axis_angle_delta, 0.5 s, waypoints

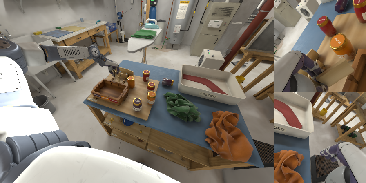R 460 -396 259, 0 0 -100, 88 -47 0, 96, tips 15 -12 123, 21 106 124, 4 106 125, -13 107 122, -28 104 102. L 599 395 123, 1 0 -100, -82 58 -1, 2, tips 15 -37 124, 23 -54 125, 7 -54 125, -10 -41 58, -22 -41 53. Camera 124 29 559, 63 24 -74, 36 -93 0

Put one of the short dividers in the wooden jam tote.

right position: 0.0 0.0 0.0; rotation: -0.67 0.52 0.52 0.1
left position: -6.2 -2.6 0.0; rotation: -0.03 0.00 -1.00 38.6; gripper: 0.0; thumb: 0.1 -1.0 -0.3; index: -0.1 0.6 -0.2; middle: -0.1 0.5 -0.2; ring: -0.1 -0.1 -0.2; little: 0.0 -0.1 -0.1
